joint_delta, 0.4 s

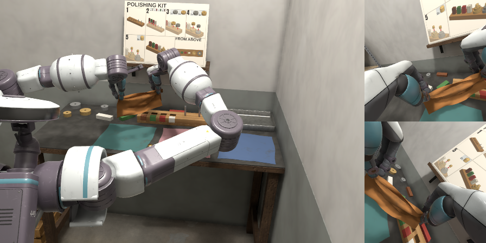R joints -31 113 96 96 85 -62 1, 865 -402 1006, 28 -9 -96, 87 46 21, 0, tips 21 48 155, 30 66 155, 6 64 155. L joints 149 2 -82 90 56 -107 110, 788 -230 1005, 28 -10 -95, -87 -46 -21, 0, tips 21 -48 154, 30 -65 155, 6 -65 152. Torso joints 169. Base. Camera -730 -388 1582, 90 -8 -43, -8 -100 3

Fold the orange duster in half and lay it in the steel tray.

R504505494510489494529500t503527490i499484493m500493497 L496517504515503504488500t502477491i499515493m500503498 B500500500
